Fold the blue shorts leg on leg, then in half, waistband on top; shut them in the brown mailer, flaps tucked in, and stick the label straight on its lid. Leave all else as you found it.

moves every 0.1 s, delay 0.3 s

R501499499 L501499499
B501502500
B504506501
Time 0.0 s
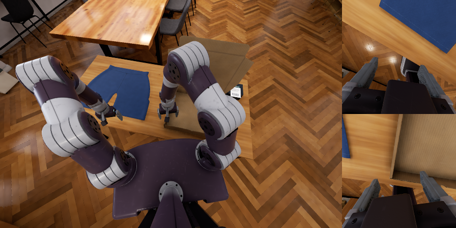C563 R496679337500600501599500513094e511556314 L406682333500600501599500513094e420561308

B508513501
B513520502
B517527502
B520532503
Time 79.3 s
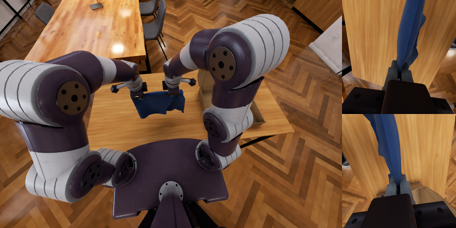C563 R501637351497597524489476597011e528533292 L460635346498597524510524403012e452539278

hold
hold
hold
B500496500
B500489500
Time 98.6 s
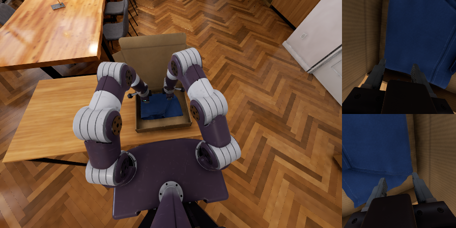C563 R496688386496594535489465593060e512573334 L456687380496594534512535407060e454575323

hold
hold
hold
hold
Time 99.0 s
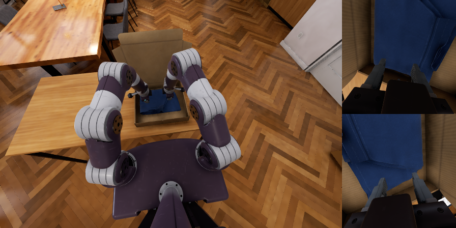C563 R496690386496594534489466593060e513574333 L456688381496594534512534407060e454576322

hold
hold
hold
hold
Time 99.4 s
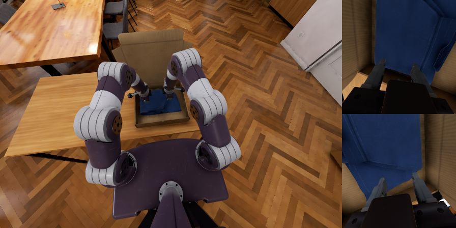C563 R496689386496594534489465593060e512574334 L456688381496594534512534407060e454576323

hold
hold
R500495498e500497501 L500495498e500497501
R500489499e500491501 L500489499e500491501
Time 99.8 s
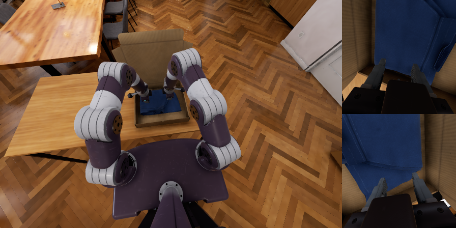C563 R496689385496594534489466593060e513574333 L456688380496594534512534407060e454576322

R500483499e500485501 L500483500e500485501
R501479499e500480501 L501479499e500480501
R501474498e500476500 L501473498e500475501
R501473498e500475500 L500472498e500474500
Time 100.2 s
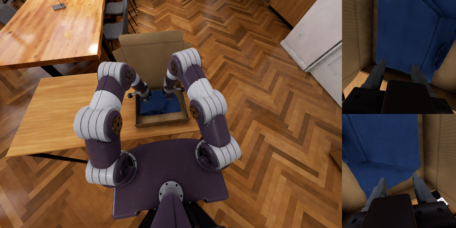C563 R496689386496594534489466593060e513574333 L456688380496594534512534407060e454576322

R500474498e500476500 L500474499e500476501
R500475498e500477501 L500476499e500478501
R500476499e500478501 L500477499e500478501
R501478499e500479501 L500477499e500479501
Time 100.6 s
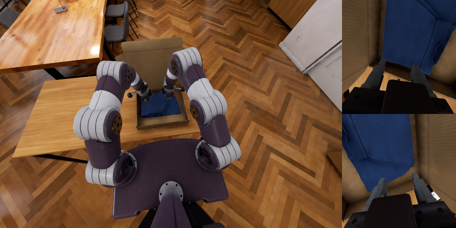C563 R496688386496594534489466593060e513574333 L456686380496594534512534407060e454576322

R501479499e500480501 L501479498e500480501
R500478499e500480501 L501478499e500480501
R500479498e500480501 L500479499e500480502
R500478498e500480501 L500478499e500479501
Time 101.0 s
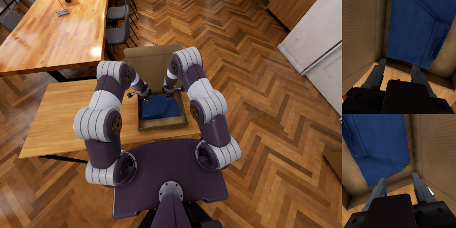C563 R496688386496594534489466593060e513574333 L456686381496594534512534407060e454576322

R500479498e500480501 L500478498e500480501
R501479499e500480501 L501478498e500480501
R501478498e500480501 L500478498e500480501
R501480498e500481501 L500480499e500482502
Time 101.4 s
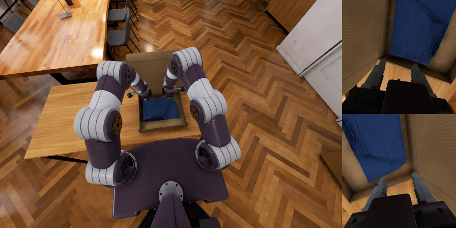C563 R496688386496594534489466593060e513572333 L456686380496594534512534407060e454574322

R500485498e499486502 L500485499e500486503
R500491499e499492502 L501491499e500492502
hold
R501499498
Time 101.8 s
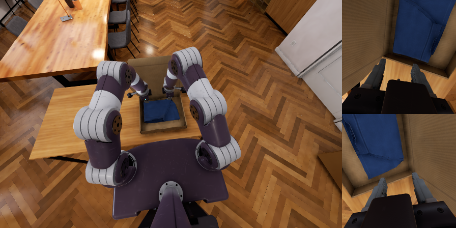C563 R496688386496594534489466593060e513573333 L455687381496594534512534407060e454575322

hold
hold
hold
R501494499 L499497499
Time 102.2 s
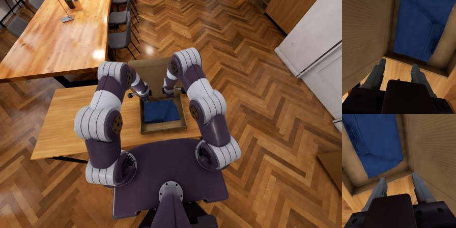C563 R496689386496594534489466593060e513573333 L456688380496594534512534407060e454575322

R503489500501500500500 L497494499501500499500
R504481502503499500500 L494490500
R506473502504498500500 L491487500502501499500
R507465503504498501500 L489483500502502498500
R507462504504499501500 L488480501502502497500
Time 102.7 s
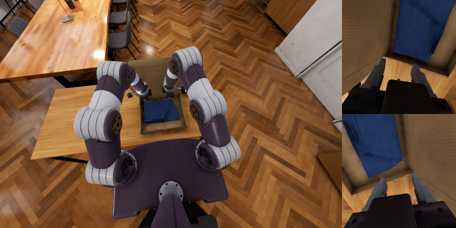C563 R497686386496594535488465593060e514570332 L455686381497594535512535407060e453573322

R507468504503499500500 L489483501502501497500
R506474504503499500500 L490485501502501498500
R505477503503499500500 L491486501502501498500
R505476503502499500500 L490485501502501497500
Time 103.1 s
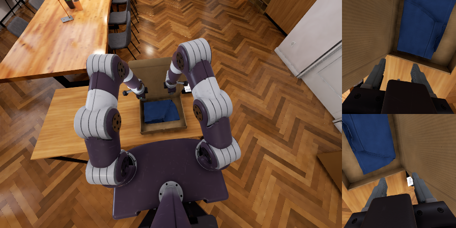C563 R499673388494591540487459590060e517562328 L450680382500593537511537408060e450568323

R505469505503499501500 L486479501503502496500
R506463506504498501500 L482473502504502496500
R506464507504498501500 L480471502504502496500
R505468509504499501500 L480470503504502496500
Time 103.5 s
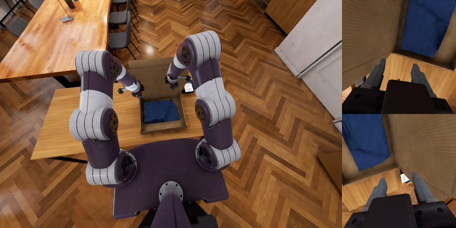C563 R502661391493590544485455588060e521553323 L445673382503592540511539409060e444563317

R504472513503500502500 L480470503503502497500
R503475516503500502500 L481472503503502497500
R502476521503499503500 L481473504503502496500
R502475524502500503500 L482474503503502496500
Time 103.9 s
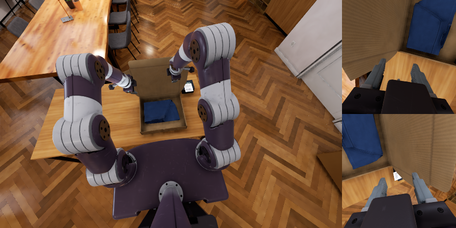C563 R504648395491587549484450585060e525548319 L438662384509589545511544411060e440560311

R501476526502500503500 L484476502503501497500
R500478526503500503500 L486478501503501498500e491492494
R500481524503500503500 L488481501503501498500e493494496
R500483521502500503500 L491485501502501498500e494497497
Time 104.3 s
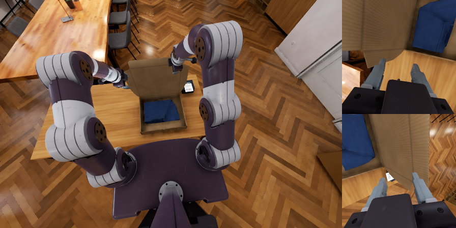C563 R505637404488585552486447583060e527547318 L429651386515586548511547412060e435556306

R501489515501500502500 L494490500e496499498
R501492509 L497493500e498499500
R501495504501500501500e500503503 L498496499501500500500e498499501
Re500503500
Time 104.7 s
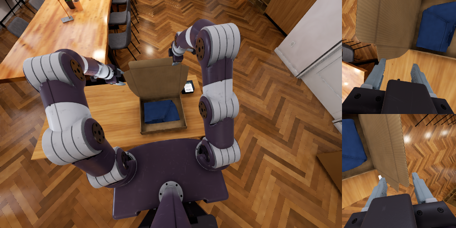C563 R505630415485582555489444582060e529550323 L424643387519584551511550414060e431555303

hold
hold
hold
hold
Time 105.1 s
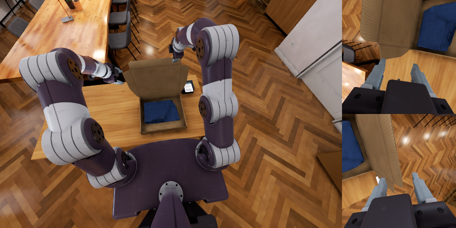C563 R505628417484582555489443581060e529551323 L423642387519584552511550414060e431554303

hold
R501499498 L501499499
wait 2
R501500499
R501502501
R500504503
R499508506
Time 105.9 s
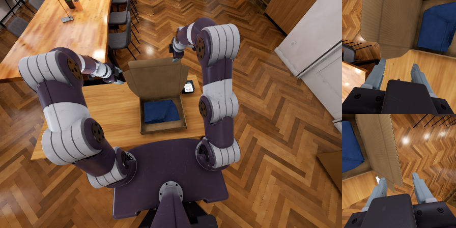C563 R506628417484582555489443581060e529551323 L423642387519584551511550414060e431554303

R499512509
R499514511
R499515511
R499515511
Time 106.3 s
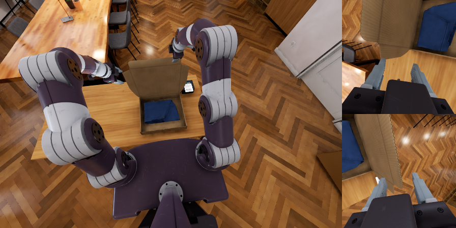C563 R505631420484582555489443581060e528554326 L423642387519584552511550414060e431554303

R499514510
R499511507
R500508504501500500496
R501504499
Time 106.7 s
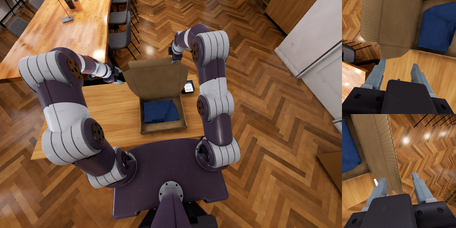C563 R505638425484582555489443582060e528560331 L423642387519584551511550414060e431554303

R501502495
R501500492500500500496
R502501490
R502501491500500500496
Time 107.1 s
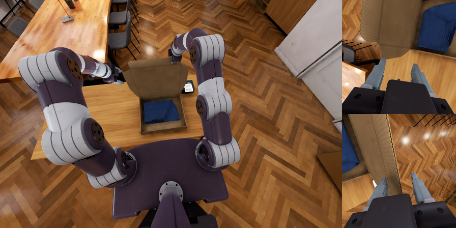C563 R504641426484582555489443581056e527562332 L423642387519584551511550414060e431554303

R502502492
R502503492500500500496
R502503491
R502503490500500500496
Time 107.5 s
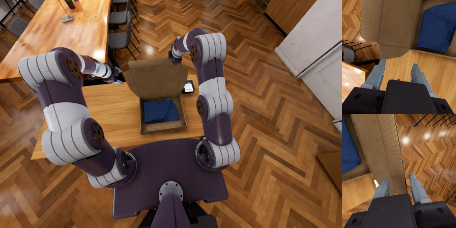C563 R505642423484582556489443581048e527560331 L423642387519584551511550414060e431554303

R502504490
R501503493500500500496
hold
R501501498499500500496
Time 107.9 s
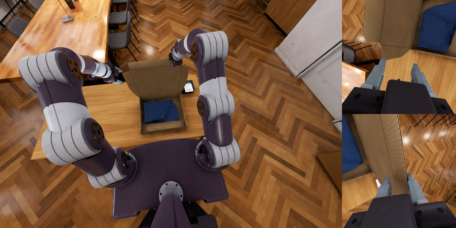C563 R505644420484581556489442581040e528558329 L423642387519584551511550414060e431554303

hold
R501501499500500500496
hold
R501502499499500500496
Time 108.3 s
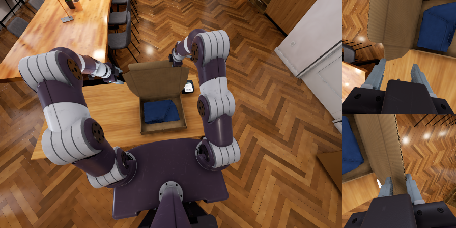C563 R505644419484582556489443581032e528557329 L423642387519584552511550414060e431554304

R501502499499500500500
R501503499499500500496
hold
R501504499499500500496
